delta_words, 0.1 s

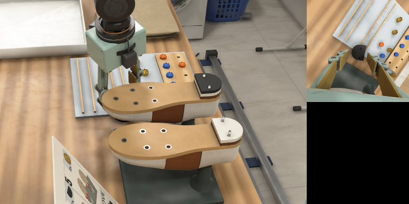R -47 807 1037, 5 98 20, 79 -16 59, 70. Base. Camera 1737, 3 62 79, 100 -5 0

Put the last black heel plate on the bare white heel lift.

R right 1 down 2 tipaway 2 ccw 1 tipleft 1 B500500500
